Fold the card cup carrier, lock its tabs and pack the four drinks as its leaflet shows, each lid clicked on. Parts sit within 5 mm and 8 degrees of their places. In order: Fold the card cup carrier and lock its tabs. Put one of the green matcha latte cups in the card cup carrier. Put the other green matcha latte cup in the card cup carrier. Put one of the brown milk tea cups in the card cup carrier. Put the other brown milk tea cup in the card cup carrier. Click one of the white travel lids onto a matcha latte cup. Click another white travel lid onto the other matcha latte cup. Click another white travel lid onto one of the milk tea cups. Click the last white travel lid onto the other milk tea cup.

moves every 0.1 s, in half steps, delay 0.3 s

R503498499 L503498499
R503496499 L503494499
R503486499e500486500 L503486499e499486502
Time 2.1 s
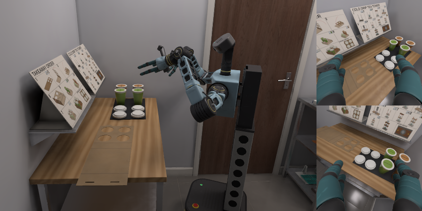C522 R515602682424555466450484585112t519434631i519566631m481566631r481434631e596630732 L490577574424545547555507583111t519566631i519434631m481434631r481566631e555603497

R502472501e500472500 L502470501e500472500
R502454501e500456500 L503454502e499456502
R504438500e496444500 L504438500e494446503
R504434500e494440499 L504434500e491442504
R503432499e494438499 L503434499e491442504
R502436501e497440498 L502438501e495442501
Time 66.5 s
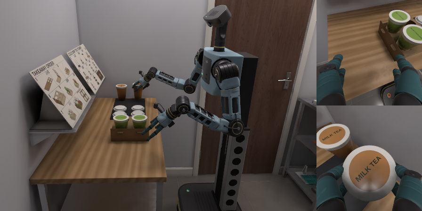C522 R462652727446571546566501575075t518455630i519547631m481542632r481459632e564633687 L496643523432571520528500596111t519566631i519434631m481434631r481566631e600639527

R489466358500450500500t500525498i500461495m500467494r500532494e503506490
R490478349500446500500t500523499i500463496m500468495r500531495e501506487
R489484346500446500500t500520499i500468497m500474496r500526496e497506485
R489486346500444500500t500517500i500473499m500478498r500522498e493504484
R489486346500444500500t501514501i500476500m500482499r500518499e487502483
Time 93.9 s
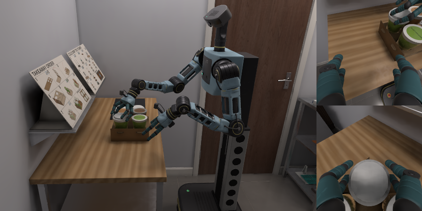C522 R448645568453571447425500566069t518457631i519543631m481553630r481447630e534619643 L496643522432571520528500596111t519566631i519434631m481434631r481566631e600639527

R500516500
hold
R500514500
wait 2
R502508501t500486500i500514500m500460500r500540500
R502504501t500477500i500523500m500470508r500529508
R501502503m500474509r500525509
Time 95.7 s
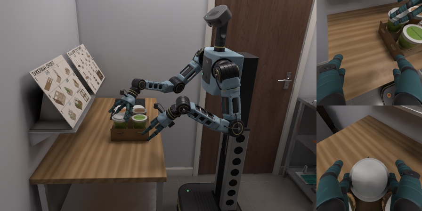C522 R449645568453571447425500566112t518434631i519566631m481556636r481445636e534619643 L496643523432571520528500596111t519566631i519434631m481434631r481566631e600639527

R511448518m500498500r500500499
R509430544m500500499r500498499
R505428572500502500500m500504498r500495498e489502547
R492448603500506500500m500510497r500491497
R481472625498508499500m500510497r500492497
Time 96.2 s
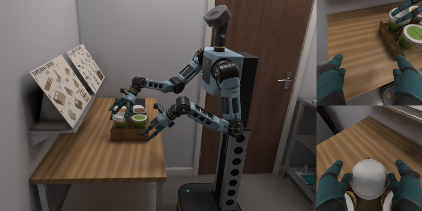C522 R449641569453571447425500566112t518434631i519566631m481554635r481445634e534620644 L496643522432571520528500596111t519566631i519434631m481434631r481566631e600639527

R473490639498510499500r500494498
R470500644500510500500m500504498
R471502647500510500500
R470504649501510498500r500499500
R470504649501510498500m500501500
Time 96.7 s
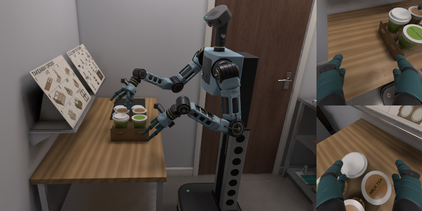C522 R447633587451570448427500569112t518434631i519566631m481564632r481436631e534622655 L496643522432571520528500596111t519566631i519434631m481434631r481566631e600639527

R469506646500510500500
R469516643502510501500
R470532637502510501500
R474562614502510501500
R479590585500508500500
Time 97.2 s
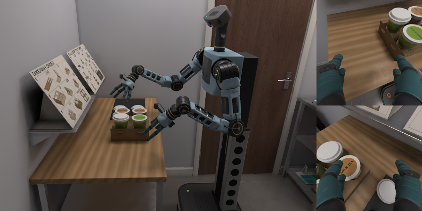C522 R440634618448571452432500573112t518434631i519566631m481566631r481434631e536623669 L496643522432571520528500596111t519566631i519434631m481434631r481566631e600639527

R486616552500506500500
R491626527
R499614511502504501500
R501594503
R503560499
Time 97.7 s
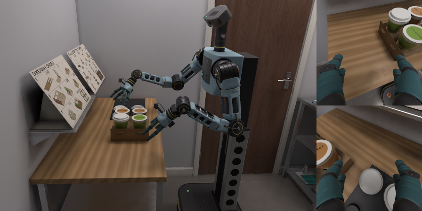C522 R435649637446571454436501577112t518434631i519566631m481566631r481434631e539624676 L496643523432571520528500596111t519566631i519434631m481434631r481566631e600639527

hold
hold
R503504499
hold
hold
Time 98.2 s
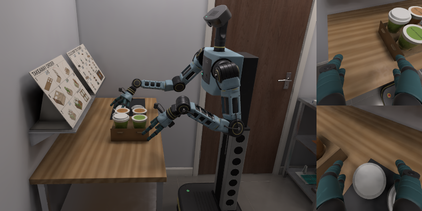C522 R435663638445571455437500578112t518434631i519566631m481566631r481434631e541626674 L496643523432571520528500596111t519566631i519434631m481434631r481566631e600639527

hold
hold
R503498499
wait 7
R502514501
R502530501
R502540501
R502540501
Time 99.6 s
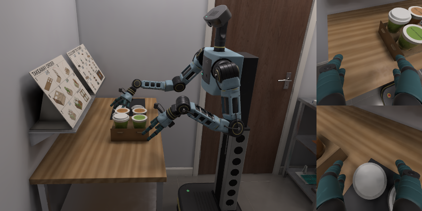C522 R435664637445571456437500578112t518434631i519566631m481566631r481434631e541626673 L496643523432571520528500596111t519566631i519434631m481434631r481566631e600639527

R503530499
hold
hold
hold
hold
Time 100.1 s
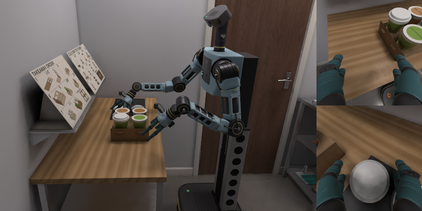C522 R435670637445571455437500578112t518434631i519566631m481566631r481434631e541627672 L496643523432571520528500596111t519566631i519434631m481434631r481566631e600639527

R502498501t500506500i500494500m500494500r500506500
Rt500512500i500488500m500488500r500512500
Rt500512500i500488500m500488500r500512500
Rt500511500i500489500m500489500r500511500
Rt500511500i500489500
Rt500501500i500499500m500498500r500501500
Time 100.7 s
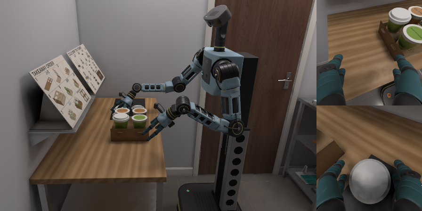C522 R435671637445571456437500578104t518440631i519561631m481561631r481439632e541627672 L496643523432571520528500596111t519566631i519434631m481434631r481566631e600639527

Rt500506501i500488501m500485502r500515502
Rt500517500i500470499m500464500r500536500
Rt500532496i500451489m500445491r500555491
Rt500529494i500455486m500441488r500558488
R502494501t500488500i500519500m500488500r500511500
